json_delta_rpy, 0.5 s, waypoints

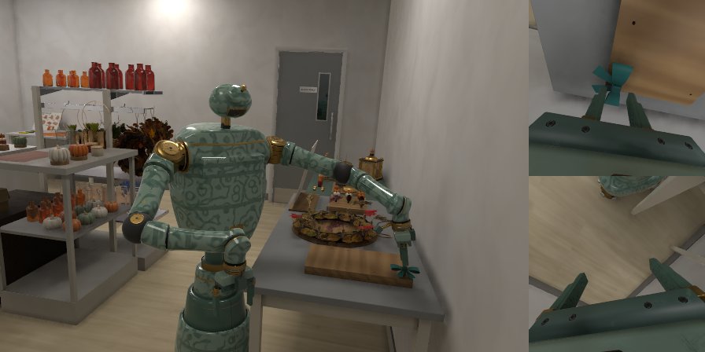R 434 -194 29, 0 0 -100, 0 100 0, 110. L 608 436 98, 15 14 -98, -65 76 1, 36. Base. Camera 1323 -789 683, -77 60 -22, 61 79 4

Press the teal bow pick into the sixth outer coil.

{"right": {"position": {"x": -0.1, "y": -0.3, "z": -0.1}}, "left": {"position": {"x": -0.8, "y": 1.8, "z": -0.7}, "rotation": {"roll": 0.1, "pitch": -0.3, "yaw": -0.1}}, "base": {"forward": 0.0, "left": 0.1, "turn_left": 0.0}}
